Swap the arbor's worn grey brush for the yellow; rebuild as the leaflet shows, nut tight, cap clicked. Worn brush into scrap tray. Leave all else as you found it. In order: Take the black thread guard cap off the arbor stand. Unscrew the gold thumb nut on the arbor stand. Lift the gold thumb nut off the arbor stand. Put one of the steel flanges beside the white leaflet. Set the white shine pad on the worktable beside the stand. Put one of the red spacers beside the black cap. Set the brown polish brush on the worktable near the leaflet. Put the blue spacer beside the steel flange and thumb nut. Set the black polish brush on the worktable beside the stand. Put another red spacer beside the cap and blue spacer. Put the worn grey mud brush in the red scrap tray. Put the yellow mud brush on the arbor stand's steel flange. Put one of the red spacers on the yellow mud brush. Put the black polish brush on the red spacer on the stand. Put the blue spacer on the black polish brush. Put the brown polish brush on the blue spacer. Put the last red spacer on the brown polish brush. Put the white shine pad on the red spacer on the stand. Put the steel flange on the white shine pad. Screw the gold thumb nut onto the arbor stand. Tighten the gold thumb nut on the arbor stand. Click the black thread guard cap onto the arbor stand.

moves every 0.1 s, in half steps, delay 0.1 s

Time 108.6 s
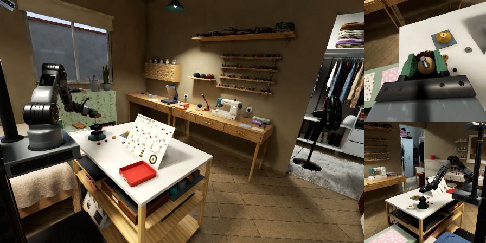C518 R325600587568537563568500427038e309517504

R500426498
R500446500
R500472502
hold
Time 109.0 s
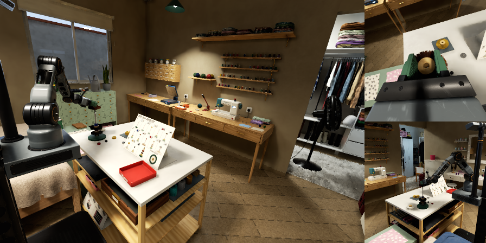C518 R325583587568537563568500427038e311508496

hold
hold
R526496476500506498500
R555498451500512498500
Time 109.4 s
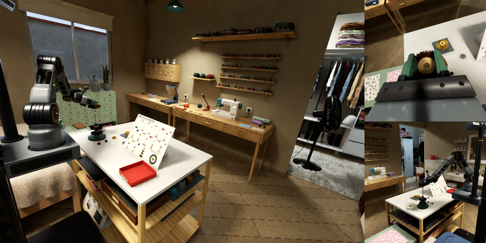C518 R325582587569536563567500426038e311508495

R571508437502516500500
R577524431500520500500
R575542433500520500500
R571556435500520500500
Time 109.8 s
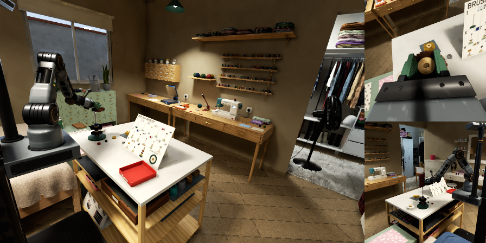C518 R341586572577536554557500418038e316504492

R565570441500520500500
R559576445500520500500
R557578447500518500500
R557578447500518500500
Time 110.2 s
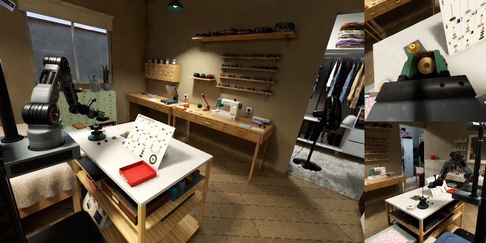C518 R355601559584535542545500411038e319508497

R557580447498518500500
R557580447498518502500
R557578447500518500500
R557578447500516500500
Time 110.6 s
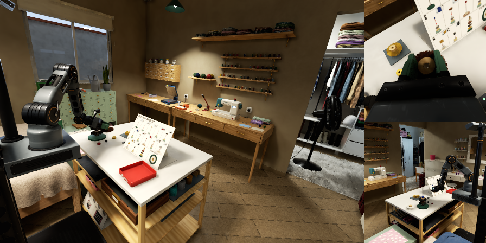C518 R368619547588536530532500405038e324518508

R555580449500516500500
R551582451500516500500
R536586464500512500500
R520586480500506502500
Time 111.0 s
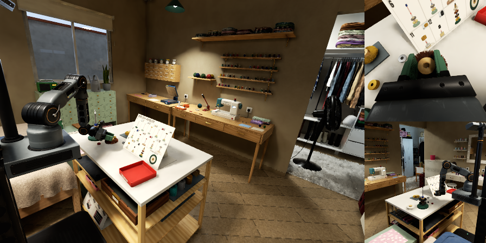C518 R379637535592535519520500402038e332533517

R508566492
R502540496500502500500
R498518498
R498506500
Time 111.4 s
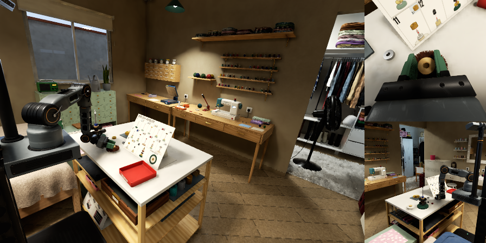C518 R381650534592535517518500402038e334547522

R500504500500498502490
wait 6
R500504500500500502519
hold
hold
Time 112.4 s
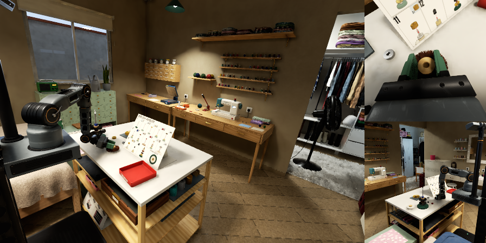C518 R381650534592535517519500402037e334547523

hold
hold
hold
hold
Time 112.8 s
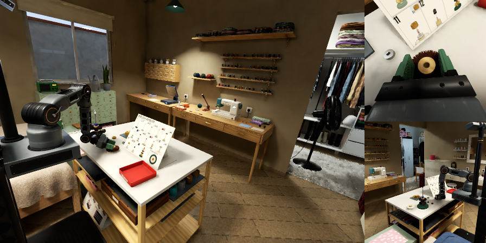C518 R381650534592535517519500402056e334547523

hold
R478476498
R454450499500498502492
R434444519500492502500
R421450541498484502500
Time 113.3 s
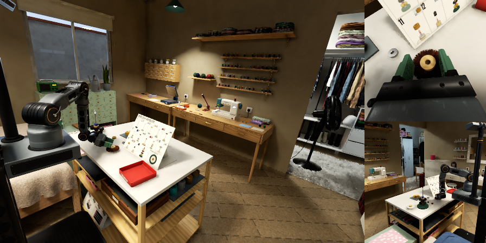C518 R376645534592536518519500402056e330542521

R413454553498480502500
R411458555500480502500
R413458557500480502500
R413458557498480502500
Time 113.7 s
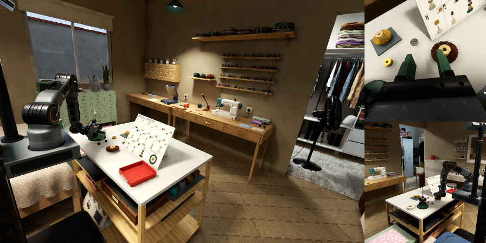C518 R357634544588537530532500405048e316532516

R411458555498480502500
R411458557500478502500
R413460557500478502500
R415462561500478502500
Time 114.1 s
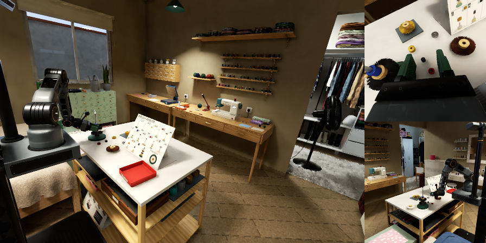C518 R337625557581539543547499412048e306525509

R423468571500476502500
R435476579498476502500
R461490574498480502500
R487502560500484502500
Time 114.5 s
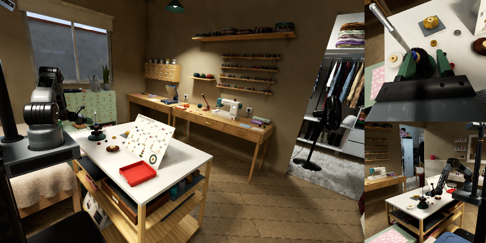C518 R320618573572541556562499421048e302524506

R500506536
R504504512500496500500
hold
R502500500
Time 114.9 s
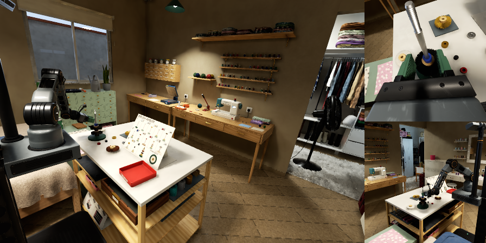C518 R319618582567541561567499426048e303526508

hold
hold
hold
R516516514
R530532528
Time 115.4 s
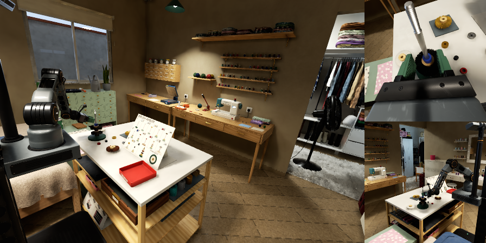C518 R319618582567541561568499426048e303526509

R530538526
R520532518
R510518508
hold
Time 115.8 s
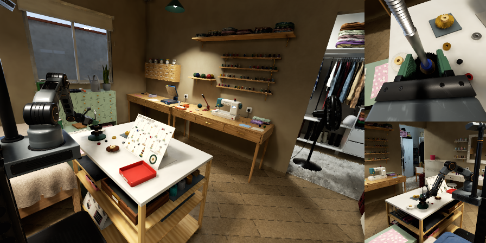C518 R325626587567541561567499426048e305533514

hold
R500500500500500500467
hold
hold
hold
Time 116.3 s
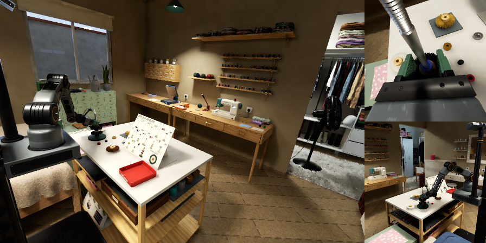C518 R325626587567541561568499426048e306534514

hold
hold
hold
hold
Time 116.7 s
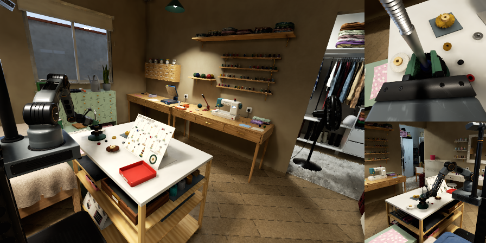C518 R325626587567541561568499426025e306534514

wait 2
R500466498
R500432498
R500410498
R500400500
